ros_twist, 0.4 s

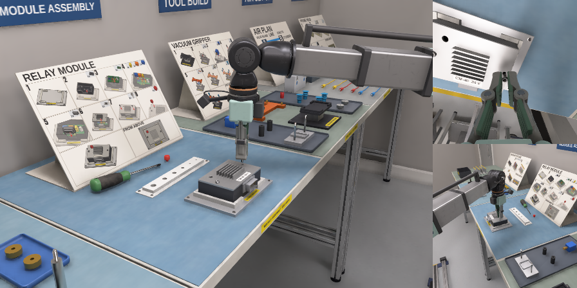R 420 -597 80, 0 0 -100, -94 -34 0, 8. Camera 1189 -180 446, -78 -50 -37, -53 85 -1

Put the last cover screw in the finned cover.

twist: {linear: {x: 0.002, y: 0.002, z: -0.025}, angular: {x: 0.00, y: 0.00, z: 0.00}}
gripper: {position: 0.000}
